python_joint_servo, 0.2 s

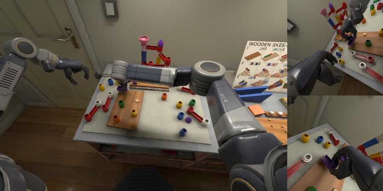R joints -1 84 -93 69 49 -73 76, 577 85 909, 0 0 -100, 100 2 0, 23, tips 15 28 124, 23 67 126, 6 65 125, -10 44 56, -22 42 50. L joints 57 75 -64 77 88 -79 -32, 561 298 991, 0 0 -100, -70 71 0, 42, tips 15 -18 125, 24 -75 125, 6 -76 125, -10 -40 66, -21 -39 59. Torso joints 553. Base. Camera 110 -2 1408, 62 -3 -78, -5 -100 0
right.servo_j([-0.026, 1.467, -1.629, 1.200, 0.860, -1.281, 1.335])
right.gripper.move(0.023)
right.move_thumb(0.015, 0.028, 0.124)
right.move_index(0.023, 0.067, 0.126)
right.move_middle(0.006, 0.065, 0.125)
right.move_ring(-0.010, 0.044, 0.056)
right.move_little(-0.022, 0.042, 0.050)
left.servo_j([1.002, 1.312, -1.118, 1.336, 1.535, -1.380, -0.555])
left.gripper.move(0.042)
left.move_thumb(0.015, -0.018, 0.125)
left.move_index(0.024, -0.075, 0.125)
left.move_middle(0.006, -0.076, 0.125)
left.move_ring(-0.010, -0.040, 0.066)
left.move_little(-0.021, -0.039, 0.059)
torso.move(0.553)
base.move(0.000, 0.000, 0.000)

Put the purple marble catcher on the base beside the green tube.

right.servo_j([-0.018, 1.467, -1.629, 1.211, 0.858, -1.283, 1.337])
right.gripper.move(0.008)
right.move_thumb(0.017, 0.048, 0.118)
right.move_index(0.022, 0.055, 0.122)
right.move_middle(0.006, 0.056, 0.122)
right.move_ring(-0.010, 0.044, 0.055)
left.servo_j([0.999, 1.313, -1.118, 1.339, 1.534, -1.380, -0.549])
left.gripper.move(0.043)
